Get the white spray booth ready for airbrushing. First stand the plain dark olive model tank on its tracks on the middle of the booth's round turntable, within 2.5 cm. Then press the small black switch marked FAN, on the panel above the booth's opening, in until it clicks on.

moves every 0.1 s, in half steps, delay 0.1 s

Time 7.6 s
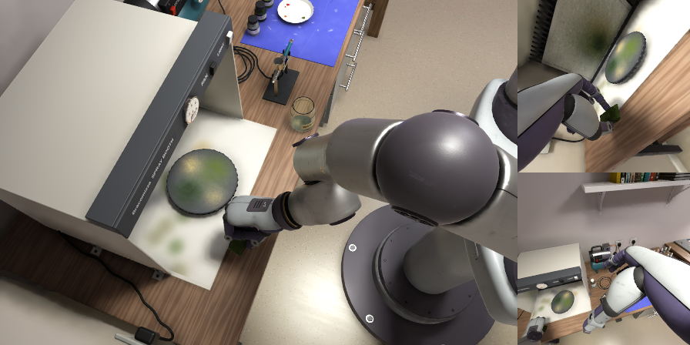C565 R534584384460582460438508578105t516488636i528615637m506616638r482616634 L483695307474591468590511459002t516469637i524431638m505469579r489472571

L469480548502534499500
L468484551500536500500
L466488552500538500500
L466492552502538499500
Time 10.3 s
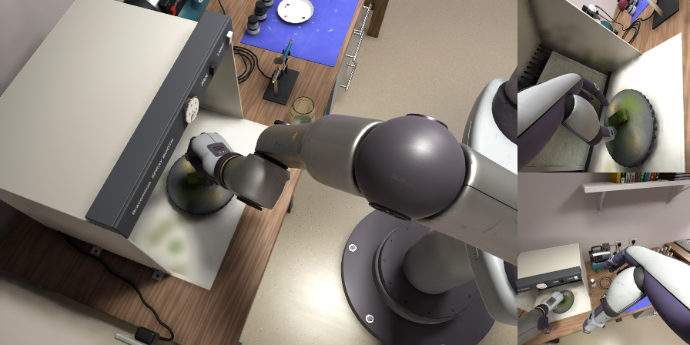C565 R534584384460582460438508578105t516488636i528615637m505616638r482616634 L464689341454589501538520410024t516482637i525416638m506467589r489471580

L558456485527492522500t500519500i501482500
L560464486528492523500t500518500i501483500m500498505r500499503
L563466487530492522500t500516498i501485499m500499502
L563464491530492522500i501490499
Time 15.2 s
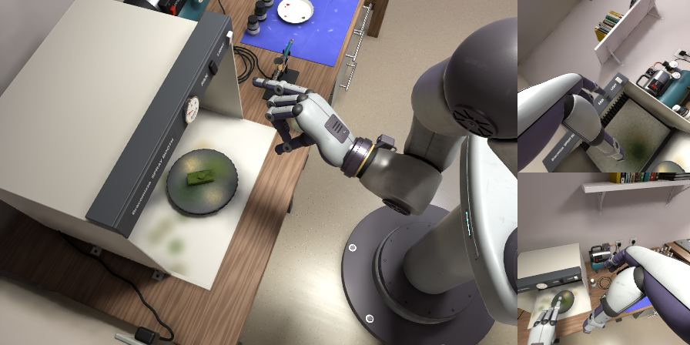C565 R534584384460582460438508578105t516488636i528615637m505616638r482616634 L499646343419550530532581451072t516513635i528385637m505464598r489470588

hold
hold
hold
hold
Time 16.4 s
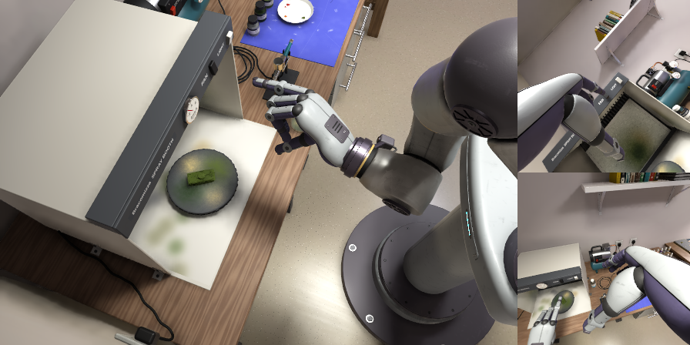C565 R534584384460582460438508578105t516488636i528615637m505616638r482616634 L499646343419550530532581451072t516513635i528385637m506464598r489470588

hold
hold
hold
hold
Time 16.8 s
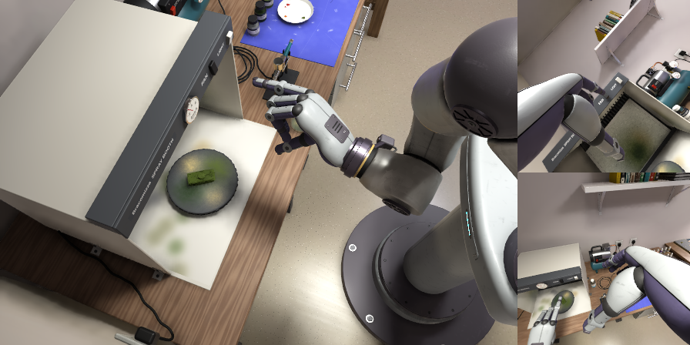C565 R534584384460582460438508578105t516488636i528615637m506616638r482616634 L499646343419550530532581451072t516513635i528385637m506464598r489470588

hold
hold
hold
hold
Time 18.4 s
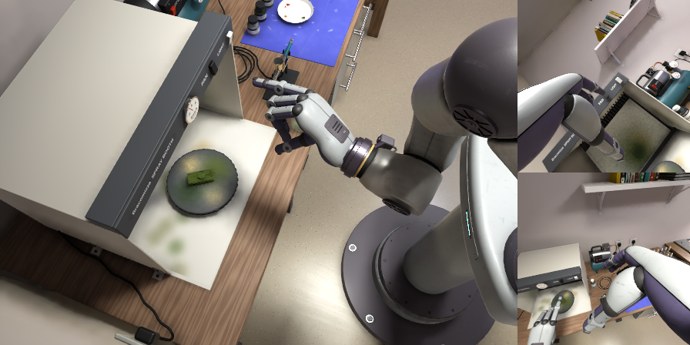C565 R534584384460582460438508578105t516488636i528615637m505616638r482616634 L499646343419550530532581451072t516513635i528385637m505464598r489470588

done
